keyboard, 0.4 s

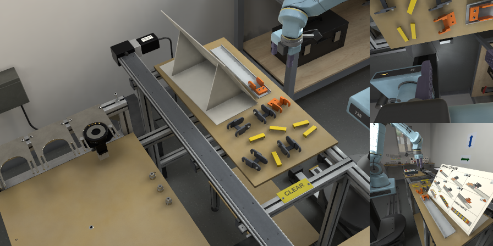R 275 1019 1212, 0 100 0, -50 0 86, 72. Base. Camera 1272, -5 73 68, 100 7 0

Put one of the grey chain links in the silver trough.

B -1 -63 0.0
